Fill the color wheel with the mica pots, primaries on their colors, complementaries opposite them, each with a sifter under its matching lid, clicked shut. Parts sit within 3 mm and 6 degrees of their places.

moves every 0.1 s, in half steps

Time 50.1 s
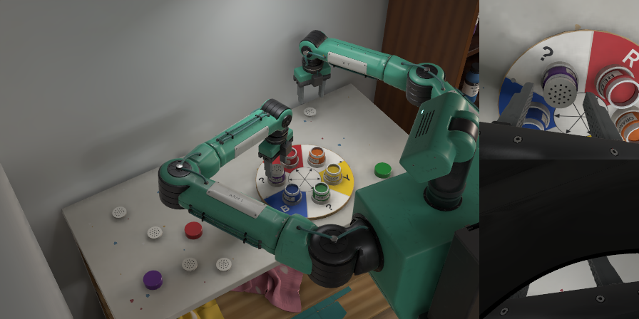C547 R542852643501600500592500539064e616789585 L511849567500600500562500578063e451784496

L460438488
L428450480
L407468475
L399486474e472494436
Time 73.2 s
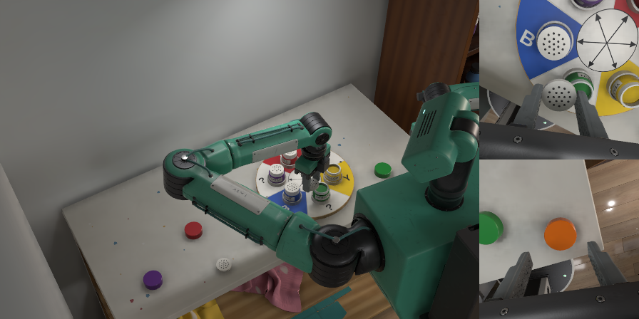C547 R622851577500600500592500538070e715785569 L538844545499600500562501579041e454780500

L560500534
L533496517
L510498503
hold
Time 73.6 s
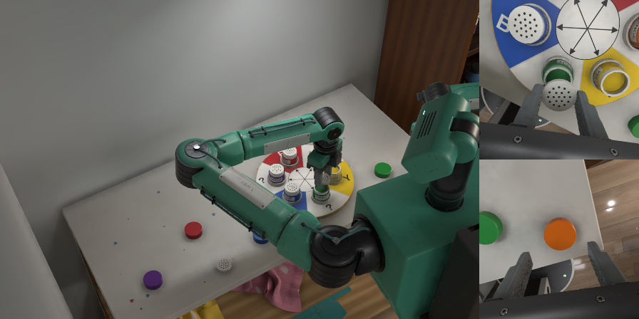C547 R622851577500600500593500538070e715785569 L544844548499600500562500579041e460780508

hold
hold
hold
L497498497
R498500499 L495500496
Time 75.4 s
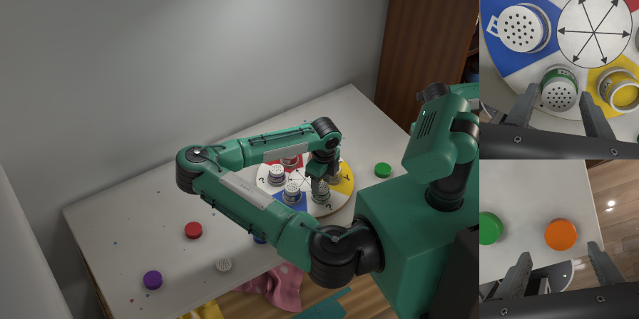C547 R622851577500600500593500538070e715786569 L543854548499600500562500578062e460786509

hold
L500498497
L500492497
L497466495
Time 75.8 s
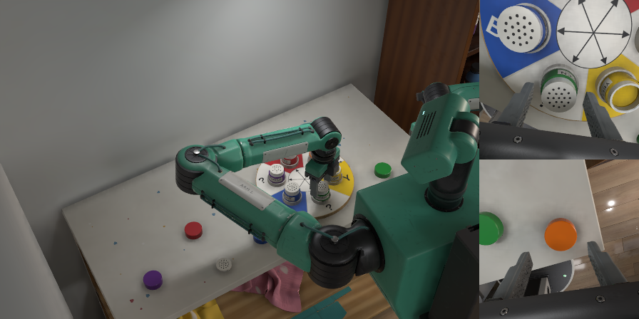C547 R622851577500600500593500538070e715786569 L543852548500600500562500578063e460786508

L490438490e489464485
L466430469e470460457
L439440448e452470427
L421464433e441488402
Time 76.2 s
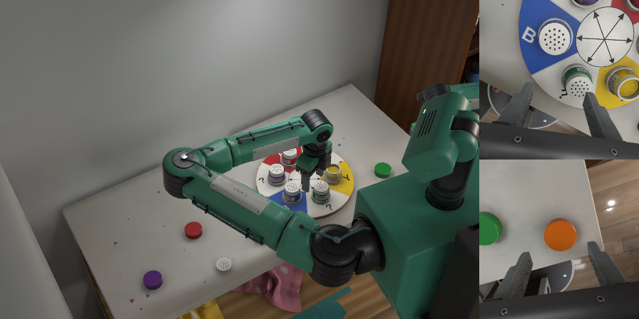C547 R622851577500600500593500538070e715785570 L534839541500600500562500579063e453779499

L413482426e439498388
L410494424e444510379
L410498426e453512374
L410500426e461512365
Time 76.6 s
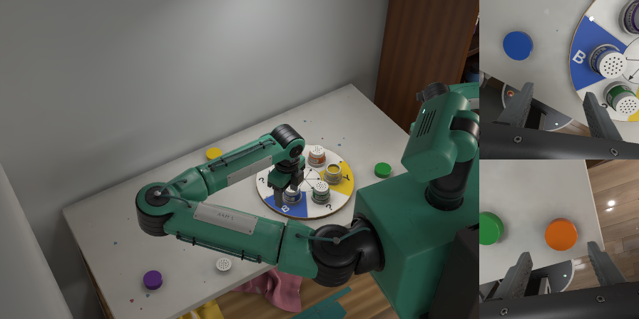C547 R622851577500600500593500538070e715785570 L515838526500600500562500578063e441779473

L412500425e474512362
L412500425
L413504426
L413512426
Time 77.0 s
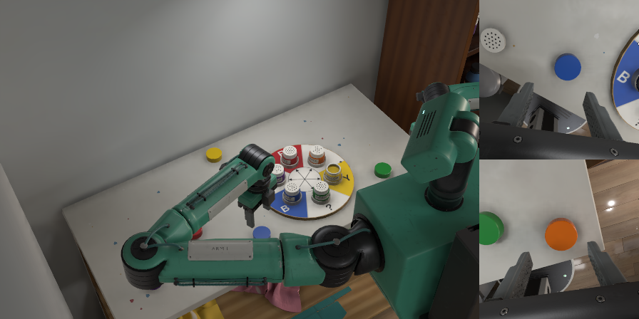C547 R622851577500600500593500538070e715785570 L495839510500600500562499578063e437783441

L413522426
L417532427
L424540432
L435540444
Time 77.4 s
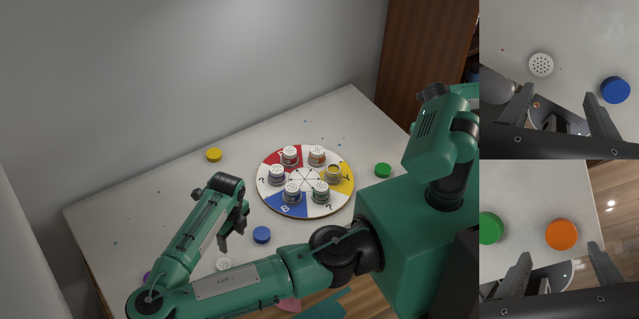C547 R622851577500600500593500538070e715785570 L478847496501600500562499578063e442789411

L450534457
L475518477
L494504492
hold
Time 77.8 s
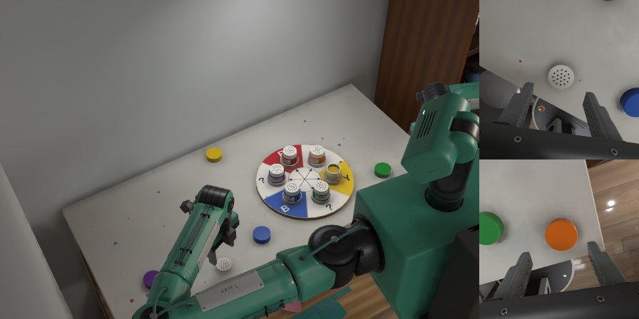C547 R622851577500600500593500538070e715785570 L473850492501600500562500578063e446789402

hold
hold
hold
L503498500
L504498501
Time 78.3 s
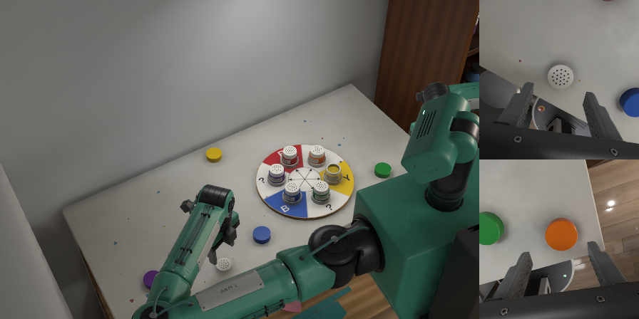C547 R622851577500600500593500538070e715785570 L473850492500600500562500578063e446789402

hold
hold
hold
L501532498
L500566500
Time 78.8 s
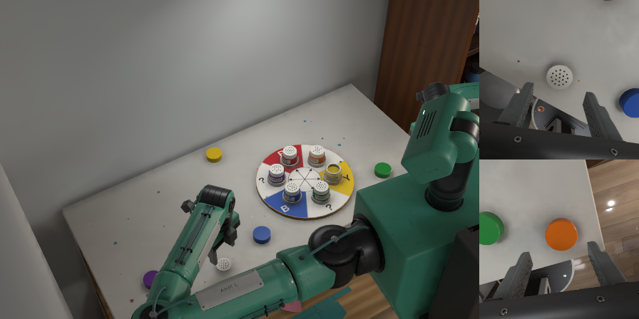C547 R622851577500600500593500538070e715785570 L473853492500600500562500578063e445789403

L501572498499500502500
L501556498
L501530498
L501508498
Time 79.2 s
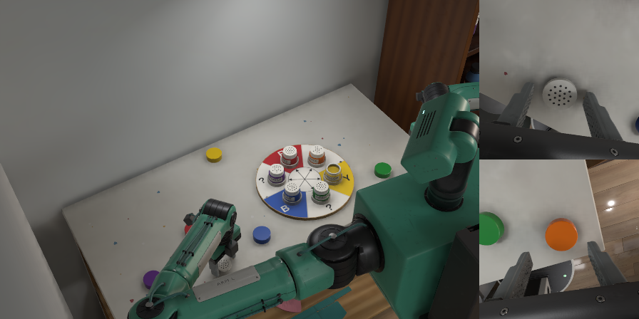C547 R622851577500600500593500538070e715785570 L473865492500600499562500578063e444790406

hold
L501498498500500500468
hold
hold
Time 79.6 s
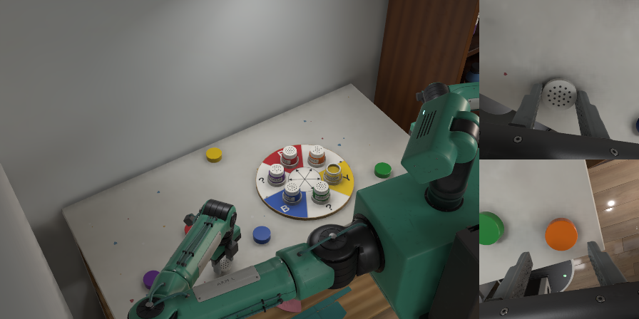C547 R622851577500600500593500538070e715785570 L473865492500600500562500578041e444790406

hold
L501492498
L503466500
L506436502
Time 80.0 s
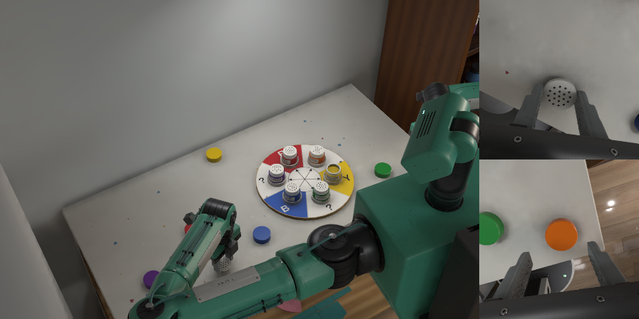C547 R622851577500600500593500538070e715785570 L473862492500600500562500578041e444789405

L520416516
L537414533
L559436554500500500500
L575462569
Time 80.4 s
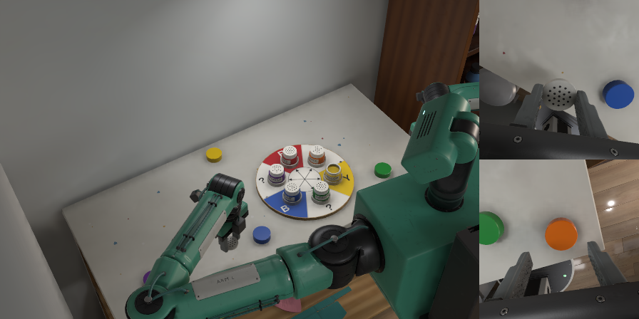C547 R622851577500600500593500538070e715785570 L480846499499600500562500579041e441789415

Re497500500 L582482577e470476638
L584494577501500498500e480470644
Re500498500 L583498576
L584498574
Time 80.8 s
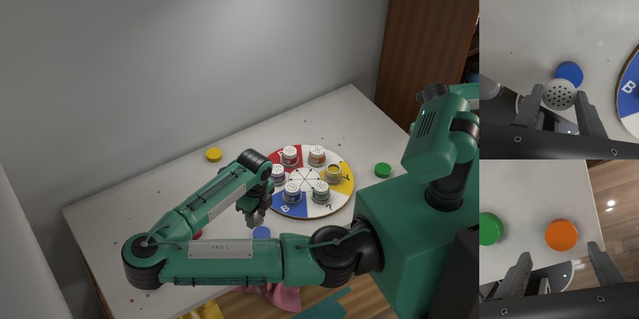C547 R622851577500600500593500538070e715785570 L498844515499600499562501579041e436784445

L583498576
L583500576
L583498576
L584498574
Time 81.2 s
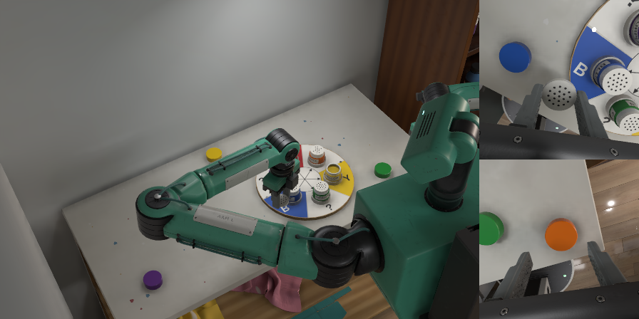C547 R622851577500600500593500538070e715785570 L516844532499600499562501579041e442782476

L583498573501500498500e550494619
L581498574e556492611
L581500574
L581500574
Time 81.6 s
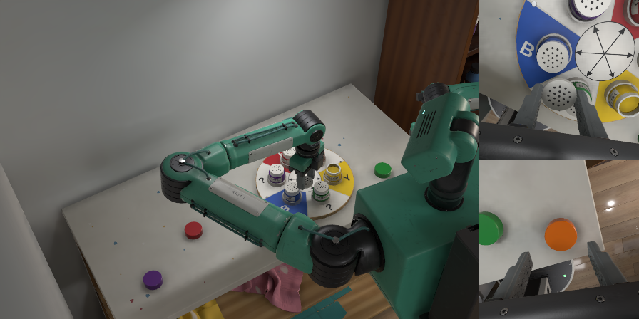C547 R622851577500600500593500538070e715785570 L534844548500600499562501579041e454781501

L581498574
L578498572
L566498562e565500566
L549498548e552496547
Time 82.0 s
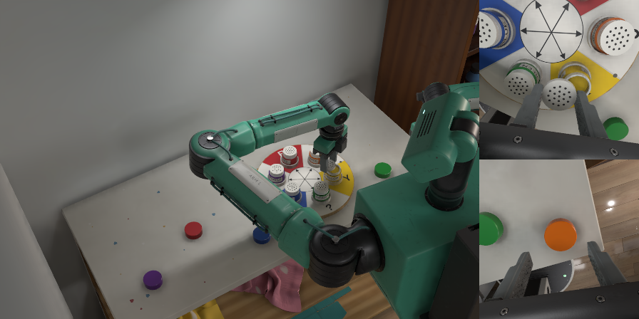C547 R622851577500600500593500538070e715785570 L551845563499600499562501579041e469781518

R498498496 L527498524501500498500
L506498505
hold
hold
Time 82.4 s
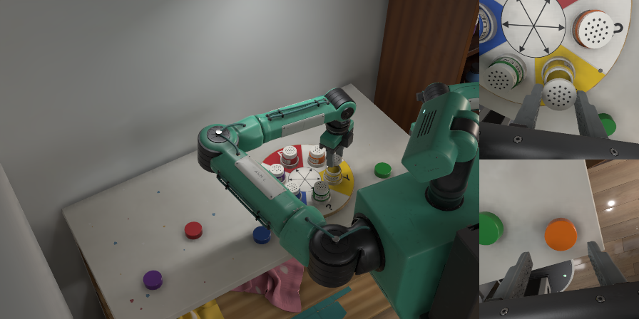C547 R622851577500600500593500538070e715784570 L554844567500600500562500579041e473781521

hold
hold
hold
L497500497
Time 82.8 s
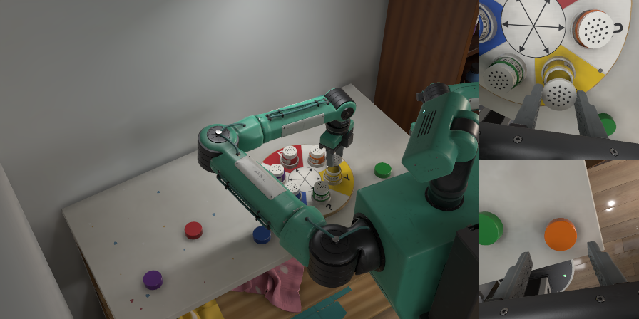C547 R622851577500600500593500538070e715784570 L554844567500600500562500579041e473781521

hold
L498498496
hold
hold
L498516499
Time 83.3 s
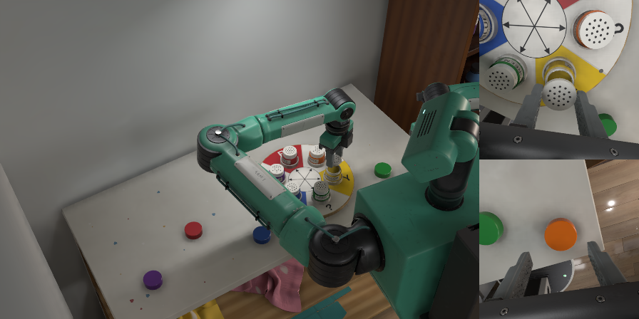C547 R622851577500600500593500538070e715784570 L554845567500600500562500579041e473781521

L498534499
L498536496
L498526496
L500516497
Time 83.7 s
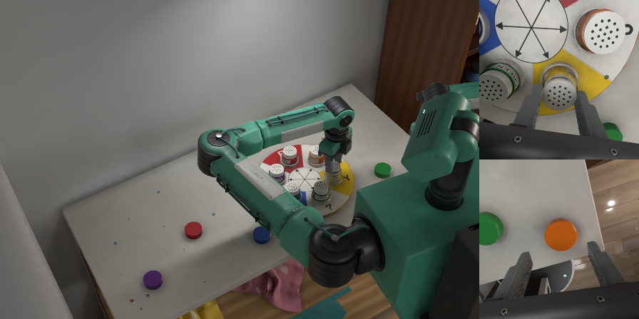C547 R622851577500600500593500538070e715784570 L554852566500600500562500579041e473785521

L500512497
L500508497
L498504499500500500523
hold
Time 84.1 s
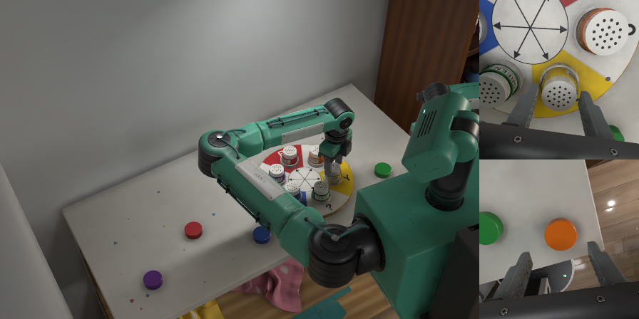C547 R622851577500600500593500538070e715784570 L554853566500600500562500579061e473786522

hold
hold
L500492497500500500507
L498466496
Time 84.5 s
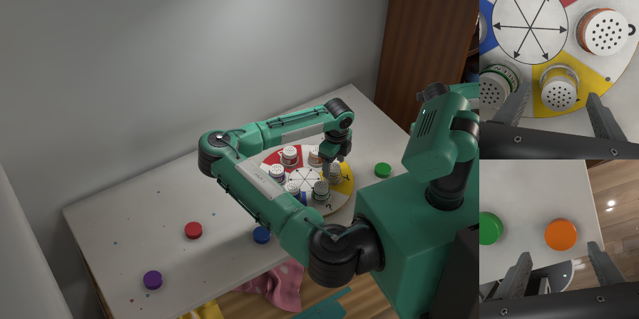C547 R622851577500600500593500538070e715784570 L554852566500600499562501579071e473786522

L492440491
L469432469
L445440444e446464446
L428460430e436472430
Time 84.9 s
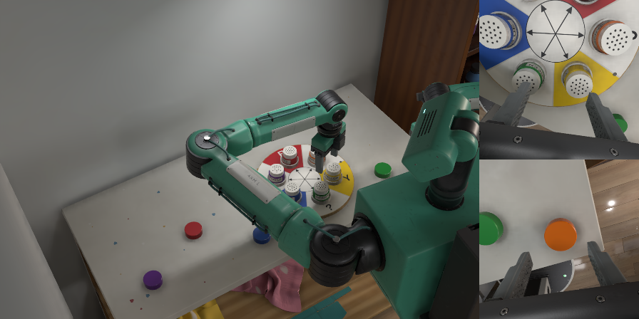C547 R622851577500600500593500538070e715784570 L546839559500600500562500579071e466779515

L422480425
L420494421500500500500
L420498421
L420502421
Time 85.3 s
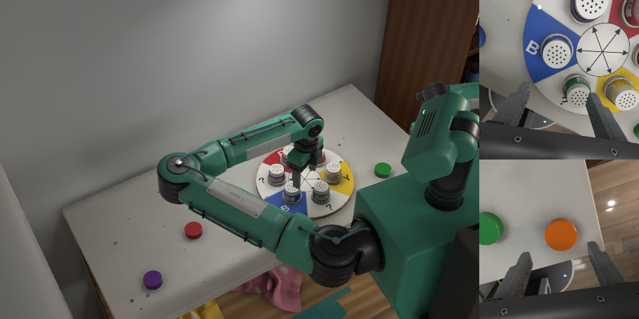C547 R622851577500600500593500538070e715785570 L529838543500600500562500579071e451778496

L420508421
L420516424e455512391
L420522424e461510383
L424532425
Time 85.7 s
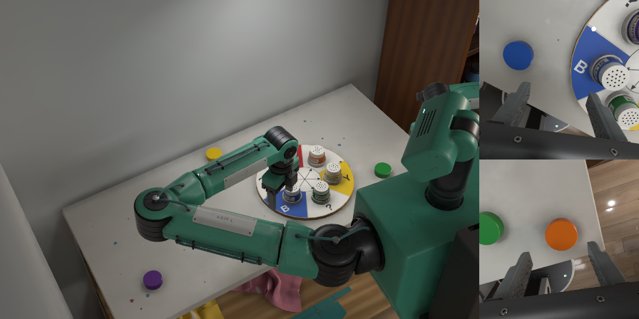C547 R622851577500600500593500538070e715784570 L511842527501600500562500579071e440781471

L428540430
L440538443499500502500
L454534455
L476518475
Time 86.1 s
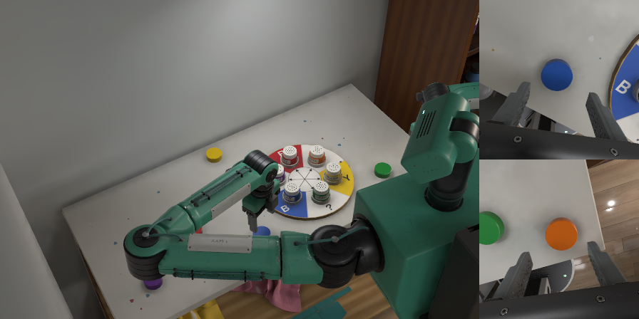C547 R622851577500600500593500538070e715784570 L499850516501600500562500579071e436786449

hold
hold
hold
hold
hold
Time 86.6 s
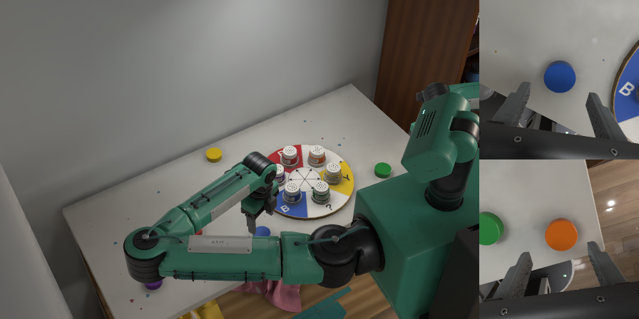C547 R622851577500600500593500538070e715784570 L499850516500600499562500579071e436787447

L501536498
L501570498502500501500
L501576498
L503560497e501518511
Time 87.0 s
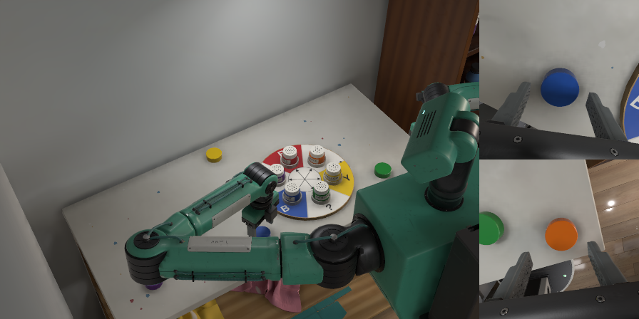C547 R622851577500600500593500538070e715784570 L499862516500600500562500579071e436791449

L503532497e501506508
L500508497
hold
L500498500500500500468
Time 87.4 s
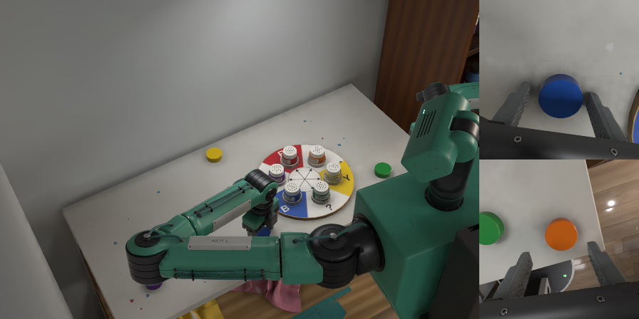C547 R622851577500600500593500538070e715784570 L499866516500600500562500579071e437792449

L501498498
hold
hold
L501494498
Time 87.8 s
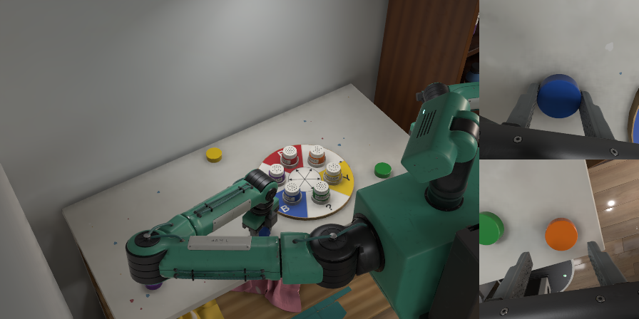C547 R622851577500600500593500538070e715784570 L499866516500600500562500579050e437792449

L500472500
L502446501
L510424510
L519416521
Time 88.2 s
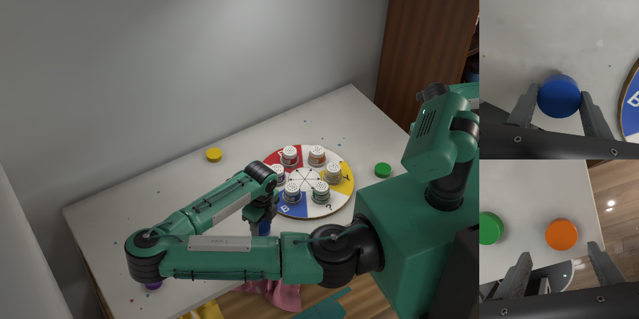C547 R622851577500600500593500538070e715784570 L500856517500600500562500579050e436789449

L533428542e507468568
Re499504502 L546448561e514470597
L553470574e519478609
L557486578
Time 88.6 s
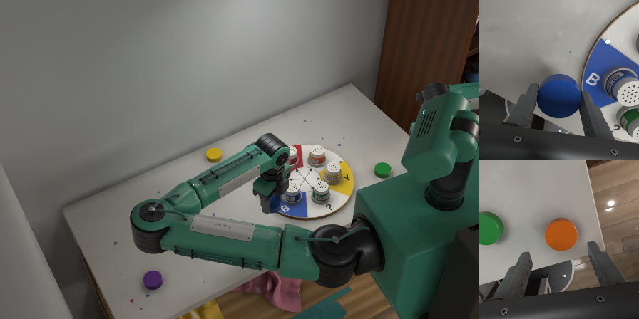C547 R622851577500600500593500538070e715785570 L509845529499600500562501579050e439783467

L557494578501500498500
L554498576
L546500564
L534498546
